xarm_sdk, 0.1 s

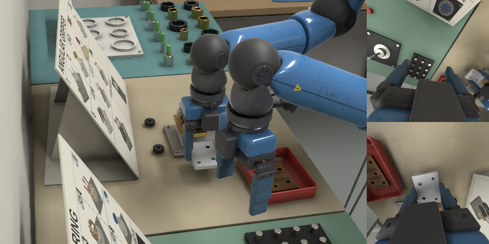R 524 -48 54, 0 0 -100, 100 1 0, 57. L 534 217 162, 0 0 -100, 24 -97 0, 94. Base. Camera 819 961 770, -20 -83 -52, -98 22 4
right.set_servo_cartesian([523.7, -47.8, 53.9, 179.9, 0.1, 90.3])
right.set_gripper_position(516)
left.set_servo_cartesian([534.1, 217.0, 162.3, 179.8, 0.2, 13.9])
left.set_gripper_position(850)
base.move(0.0, 0.0, 0.0)

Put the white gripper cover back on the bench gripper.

right.set_servo_cartesian([522.9, -73.9, 93.5, 180.1, 0.1, 90.3])
right.set_gripper_position(429)
left.set_servo_cartesian([533.9, 216.7, 162.5, 179.8, 0.2, 13.9])
base.move(-0.1, 0.1, 0.0)
